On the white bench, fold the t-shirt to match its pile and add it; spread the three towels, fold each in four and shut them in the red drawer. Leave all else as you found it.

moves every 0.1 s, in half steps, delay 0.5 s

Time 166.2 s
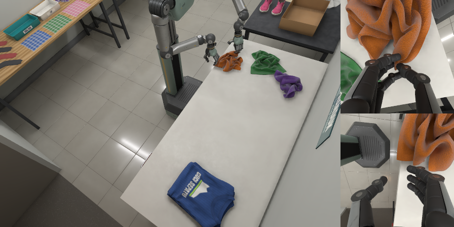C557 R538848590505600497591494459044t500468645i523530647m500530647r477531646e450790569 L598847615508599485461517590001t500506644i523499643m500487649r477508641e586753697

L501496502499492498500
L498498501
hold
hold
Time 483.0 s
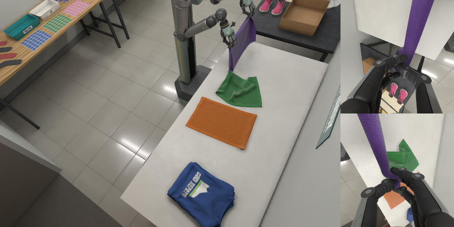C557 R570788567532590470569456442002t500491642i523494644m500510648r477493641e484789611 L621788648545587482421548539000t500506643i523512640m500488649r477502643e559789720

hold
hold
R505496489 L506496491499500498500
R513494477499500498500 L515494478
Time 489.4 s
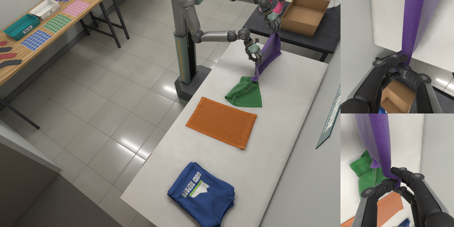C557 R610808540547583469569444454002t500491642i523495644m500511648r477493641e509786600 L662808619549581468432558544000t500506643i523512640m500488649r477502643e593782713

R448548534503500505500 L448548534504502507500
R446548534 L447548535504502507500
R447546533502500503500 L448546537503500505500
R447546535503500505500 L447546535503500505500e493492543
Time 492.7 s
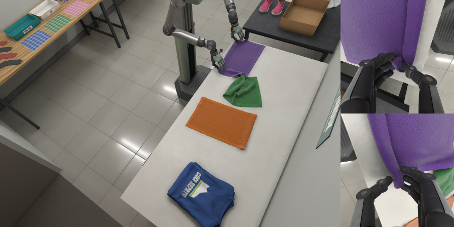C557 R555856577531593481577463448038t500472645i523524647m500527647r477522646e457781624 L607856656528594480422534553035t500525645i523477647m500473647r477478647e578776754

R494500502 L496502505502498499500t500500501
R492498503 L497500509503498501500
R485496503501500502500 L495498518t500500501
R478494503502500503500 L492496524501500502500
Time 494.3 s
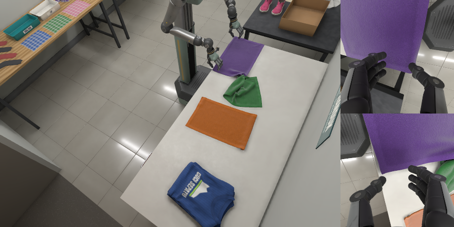C557 R546847576526595483579469448051t500465645i523533647m500534647r477533646e454779631 L604847665525595482421531553051t500535645i523468647m500467647r477467646e572773761

R531472456499500498500 L533470471499500498500
R535474448 L538470467
R538474446499500498500 L542472465499500498500
R542476444 L543474464
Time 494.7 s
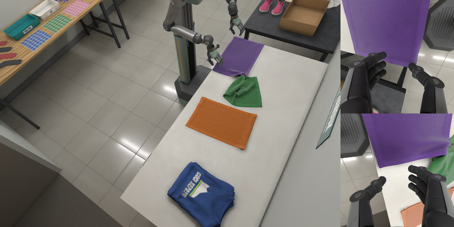C557 R548840573527595483579468448051t500465645i523533647m500534647r477533646e461781637 L607840664526595482421532553051t500535645i523468647m500467647r477467646e565777758

R542478444 L545476466501500497500
R537480447499500498500 L540478466
R522486468 L526486481499500498500
R506494491 L507494496499500498500
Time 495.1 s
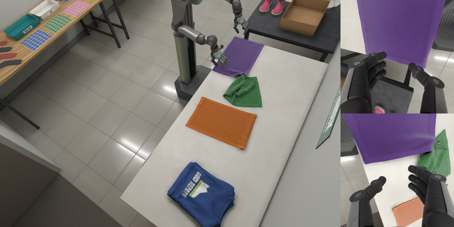C557 R556834562528594482579467448051t500465645i523533647m500534647r477533646e479786637 L615834657527594481421533552051t500535645i523468647m500467647r477467646e554784743

hold
hold
hold
hold
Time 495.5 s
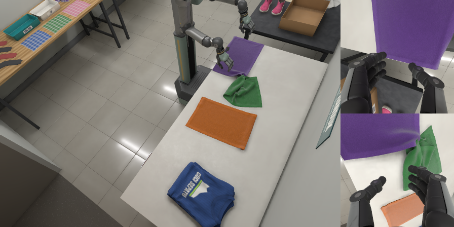C557 R563830552528594482579466448051t500465645i523533647m500534647r477533646e492788631 L623830650527594481422533552051t500535645i523468647m500467647r477467646e554788729

R501502497 L502500499
L502500499
L500500500
hold
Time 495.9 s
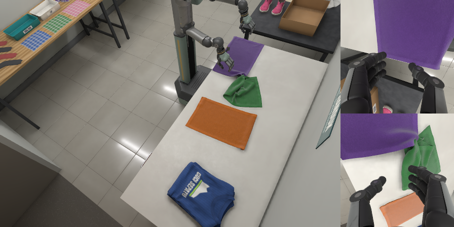C557 R563830552529594482579466448051t500465645i523533647m500534647r477533646e491788631 L623830651528594481422534553051t500535645i523468647m500467647r477467646e555788730

hold
hold
R507496500500506500500 L502494496498492501500
R517490501502510499500 L506490491497486502500
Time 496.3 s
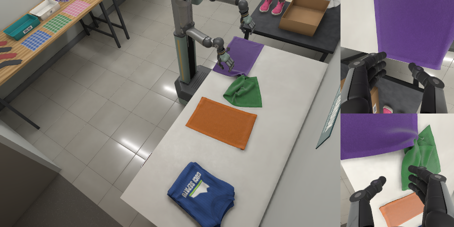C557 R564830552529594482579466448051t500465645i523533647m500534647r477533646e491788630 L623831650528594481422534553051t500535645i523468647m500467647r477467646e555788730

R523488499504512499500 L507488486497482502500
R527486497504514499500 L509488485498480504500
R529486500504514499500 L512486485496478505500
R529484500504514499500 L511484483495476503500
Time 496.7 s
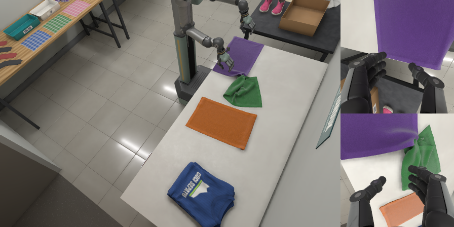C557 R565830552528594481577466446051t500465645i523533647m500534647r477533646e490788629 L624830650528594481420534549051t500535645i523468647m500467647r477467646e555788730

R532482501506516498500 L511482483495474503500
R536482500506518498500 L512482482496472505500
R539482501506520498500 L513482480494470506500
R539480498504520499500 L515480478493470504500
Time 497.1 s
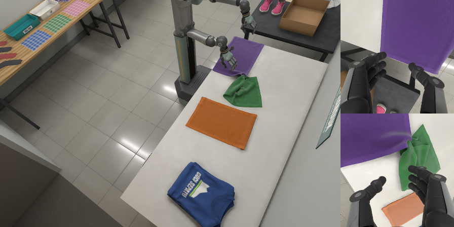C557 R570828551527595481572468438051t500465645i523533647m500534647r477533646e492789624 L626828647528594482413532537051t500535645i523468647m500467647r477467646e556789725

R540478500506520498500 L515478478494470506500
R540478500506520498500 L515478478494468506500
R543478500507522500500 L516478477494466506500
R546476501506522498500 L516478477494464506500
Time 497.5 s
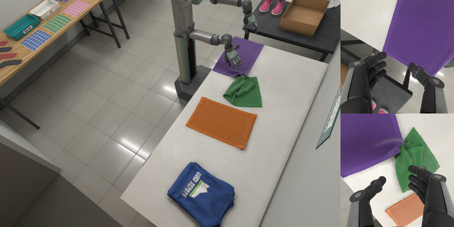C557 R579824551525595482561470427051t500465645i523533647m500534647r477533646e496789617 L629824642528595485406530514051t500535645i523468647m500467647r477467646e560789719

R548476500508522497500 L517478475493464504500
R548478500509524499500 L517478475493464504500
R546476501507524500500 L518476476493464507500
R548476500506524498500 L520476475493464507500
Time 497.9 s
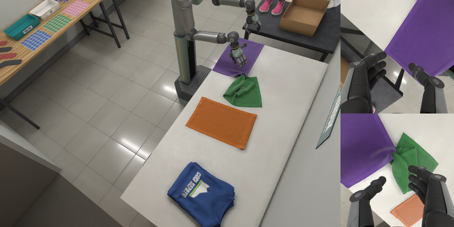C557 R588819551522596483548474416051t500465645i523533647m500534647r477533646e502789609 L633819637527596488404525489051t500535645i523468647m500467647r477467646e564789713

R546476501508522497500 L517476475494464506500
R546476501508522497500 L517476475494464506500
R546476501506522498500 L518476476493464507500
R546478501507524500500 L516478477493464507500
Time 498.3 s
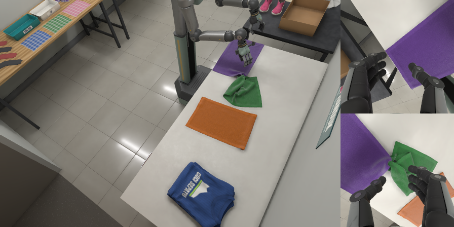C557 R599815550520597485532479408051t500465645i523533647m500534647r477533646e511786602 L637815631525596490410519462051t500535645i523468647m500467647r477467646e571788707

R546478501507522500500 L516478477493466504500
R543478500506520498500 L516478477493468504500
R540478500506520498500 L516480480494468506500
R539478501506520498500 L513480480494468506500
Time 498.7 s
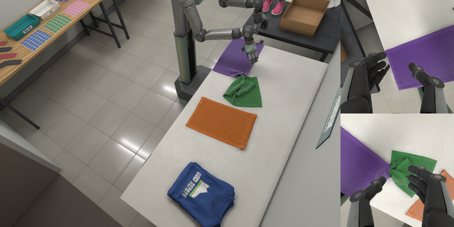C557 R608811550519597486518483403051t500465645i523533647m500534647r477533646e521783597 L641811626523597492421513441051t500535645i523468647m500467647r477467646e577786699

R536480500506520498500 L513480480495470503500
R534482501506518498500 L514480481495472503500
R533482502506516498500 L513482484496474505500
R530482502504516499500 L512484485496476505500
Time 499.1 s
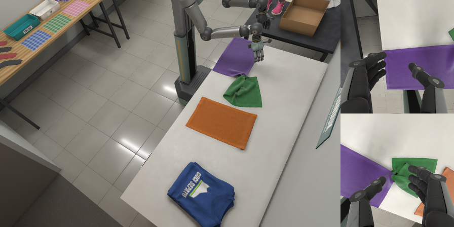C557 R619806549517598489500489401051t500465645i523533647m500534647r477533646e530777593 L645806620520598493440506420051t500535645i523468647m500467647r477467646e583783693

R526484500504514499500 L510486486495478503500
R526486500503514498500 L508486487495480503500
R523488502503512498500 L507486488497482502500
R518488502502510499500 L505488489497484502500
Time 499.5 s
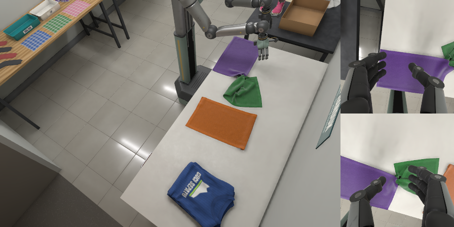C557 R626802549516598491487493401051t500465645i523533647m500534647r477533646e538772591 L648802616518598493456502410051t500535645i523468647m500467647r477467646e587780688

R510490501502506499500 L503492493498490501500
hold
R498498501500500500500 L498498504500500500500
hold
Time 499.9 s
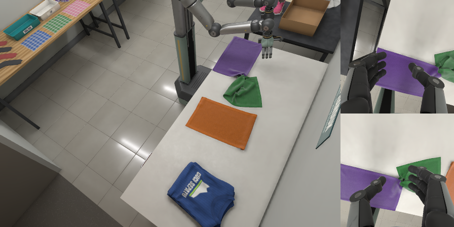C557 R633800549516598493476497403051t500465645i523533647m500534647r477533646e544768590 L650799613517598493472498404051t500535645i523468647m500467647r477467646e590778685

hold
hold
hold
R497496502
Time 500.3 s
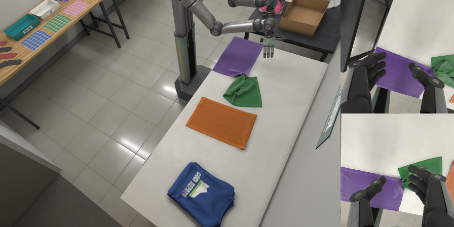C557 R634799549516599493474497403051t500465645i523533647m500534647r477533646e545766590 L650799612516598493475497403051t500535645i523468647m500467647r477467646e591777684

L497498502e493500493
Le493500493
hold
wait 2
B500495501
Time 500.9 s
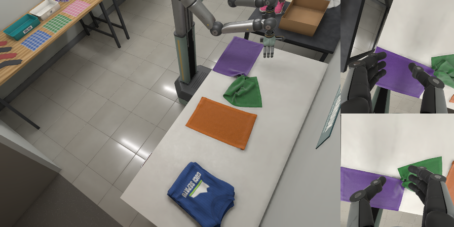C557 R634799549516598493474497403051t500465645i523533647m500534647r477533646e545766590 L650799612516598493475497403051t500535645i523468647m500467647r477467646e590777683

B501487503
R494498499 B503477506
B504468508
B504459510
B505452512
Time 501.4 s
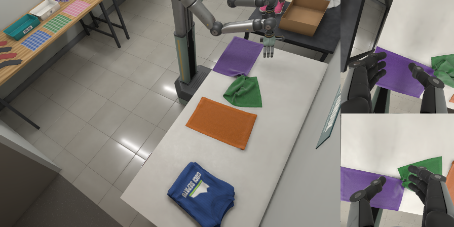C557 R634799549516599493475497403051t500465645i523533647m500534647r477533646e545766589 L650799612516598493475497403051t500535645i523468647m500467647r477467646e590777683

B506447514
B506442515
B507436516
B508433517
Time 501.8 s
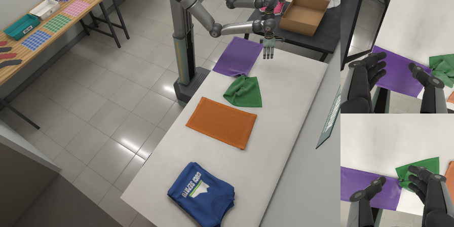C557 R630799540516599493477497403051t500465645i523533647m500534647r477533646e541767578 L646799604516598493477497403051t500535645i523468647m500467647r477467646e584777673

B508431518
B508432517
B507434516
B507436516
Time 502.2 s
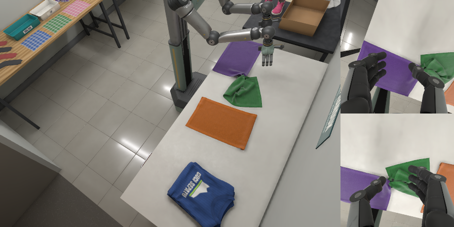C557 R626799526516598494481497402051t500465645i523533647m500534647r477533646e534767558 L638799590516598494481497402051t500535645i523468647m500467647r477467646e572777654

B507442516
B506447514
B505452512
B504458510
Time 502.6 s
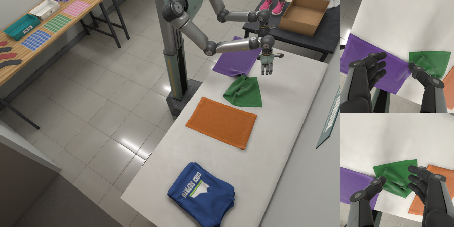C557 R619799505516598495486497401051t500465645i523533647m500534647r477533646e526766532 L629799569517598495486497401051t500535645i523468647m500467647r477467646e560777630

B504467508
B503475507
B501485504
hold
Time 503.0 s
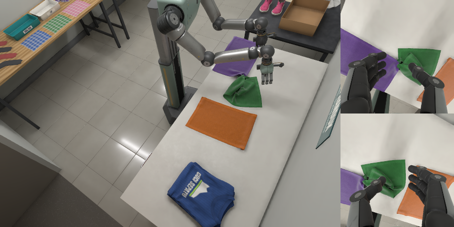C557 R615799486517598496491497400051t500465645i523533647m500534647r477533646e522767512 L622799551517598496491497400051t500535645i523468647m500467647r477467646e551777611

hold
hold
hold
hold
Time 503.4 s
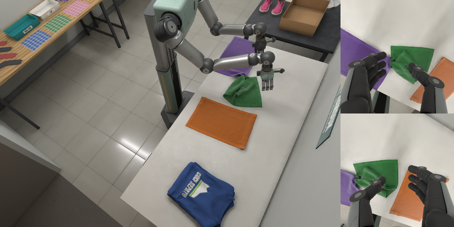C557 R614799477517598496493497400051t500465645i523533647m500534647r477533646e520767502 L619799543517598496493498400051t500535645i523468647m500467647r477467646e547777602

hold
hold
hold
hold
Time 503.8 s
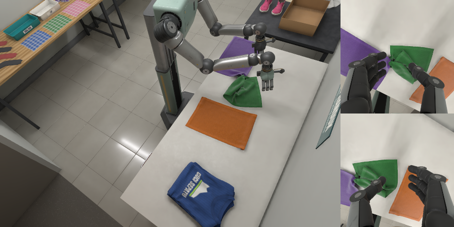C557 R614799479517598496493497400051t500465645i523533647m500534647r477533646e520767502 L619799544517598496493497400051t500535645i523468647m500467647r477467646e547777602

hold
R498500501 L498502501
R498510501e504506500 L498510501e503508497
R498522501e504520500 L498520501e503522497
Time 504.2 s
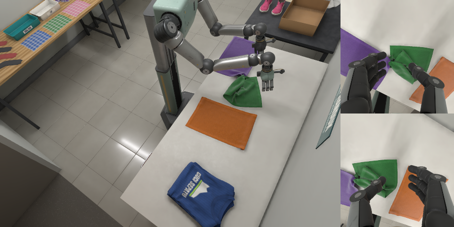C557 R614799478517598496493497400051t500465645i523533647m500534647r477533646e520767502 L619799543517598496493497400051t500535645i523468647m500467647r477467646e547777602

R498534501e504532500 L498532501e503534497
R498540501e504538500 L498542501e501538497
R498550501e503540501 L498552501e500542500
R496548502e503540501 L496548502e502542499
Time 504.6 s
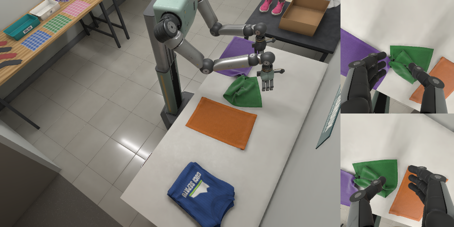C557 R614800478517598496493497400051t500465645i523533647m500534647r477533646e520767502 L619800543517598496493497400051t500535645i523468647m500467647r477467646e547778602

R496538502e504536500 L498536501e504538498
R496536502e504536500 L498536501e503538497
R498538501e504536500 L498540501e503538497
R498538501e504536500 L498538501e503538497
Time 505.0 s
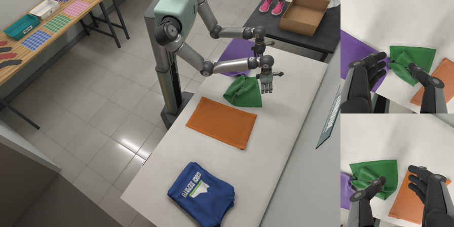C557 R614808478517598496493497400051t500465645i523533647m500534647r477533646e519776502 L619808543517598496493497400051t500535645i523468647m500467647r477467646e546787602

R498538501e504536500 L498536501e503538497
R498538501e504536500 L498538501e503538497
R498536501e504536500 L498538501e503538497
R498538501e504536500 L498540501e503538497
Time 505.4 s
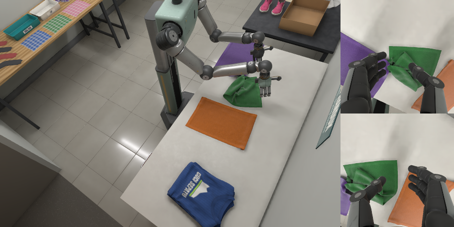C557 R614817478517598496493497400051t500465645i523533647m500534647r477533646e519785502 L619818543517598496493497400051t500535645i523468647m500467647r477467646e546795602

R498538501e504536498 L498536501e503538497
R496538502e504536498 L498536501e503538497
R496536502e504536498 L499538503e504538498
R498536501e504536500 L499538503e504538498
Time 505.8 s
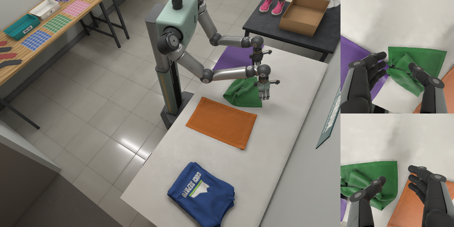C557 R614827478517598496493497400051t500465645i523533647m500534647r477533646e519794502 L619828543517598496493497400051t500535645i523468647m500467647r477467646e546804602

R498536501e504536500 L498536501e503538497
R498528501e506534498 L498526501e504536494
R498514501e507522497 L498514501e505524496
hold
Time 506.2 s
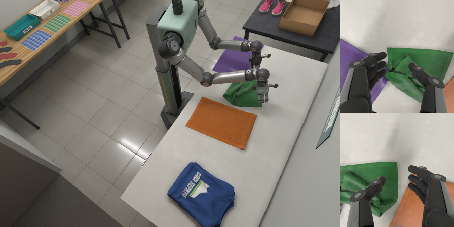C557 R614835478517598496493497400051t500465645i523533647m500534647r477533646e519802502 L619835543517598496493497400051t500535645i523468647m500467647r477467646e546813602

hold
L496500502
hold
hold
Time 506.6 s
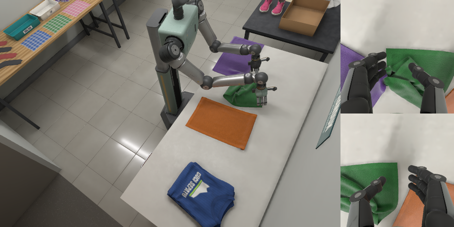C557 R614842478517598496493497400051t500465645i523533647m500534647r477533646e520810502 L619842543517598496493497400051t500535645i523468647m500467647r477467646e547821601

R500506504501500502500 L502506506501498502500
R502510510502502504500 L504510509502498504500
R505514513502502506500 L507514510500498506500
R505518513500502506500 L507518512500496506500
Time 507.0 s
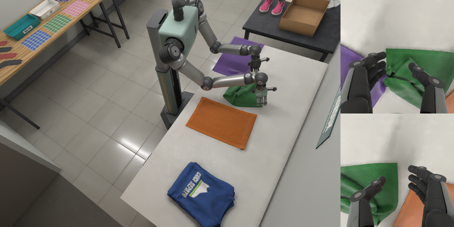C557 R614842478517598496493497400051t500465645i523533647m500534647r477533646e520810501 L619842543517598496493497400051t500535645i523468647m500467647r477467646e547821602

R504522514501504508500 L507522512501496508500
R504524514503504507500 L505524513501496508500
R505524511503504507500 L504524509501496508500
R500526506503504507500 L503526507501494508500
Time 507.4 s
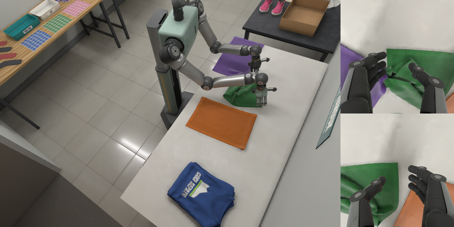C557 R614844479515599496492498400051t500465645i523533647m500534647r477533646e521809502 L619844544515599497494498400051t500535645i523468647m500467647r477467646e547820601

R499526503503502507500 L502526504499496507500
R499526503505500507500 L501524502499498507500
R499524503507500506500 L498524501498500505500
R498522501506500504500 L498522501495500504500
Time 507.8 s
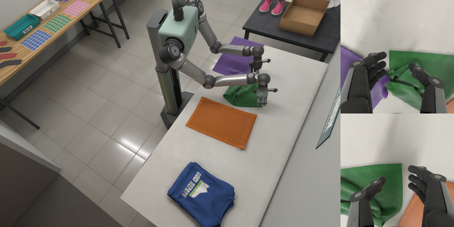C557 R616850482508600498489499401051t500465645i523533647m500534647r477533646e524806503 L621850547508600498498498400051t500535645i523468647m500467647r477467646e547820600

R497518499505500502500 L498520501495500504500
R497514499505500502500 L498514501497500503500
R498508501 L498508501
hold
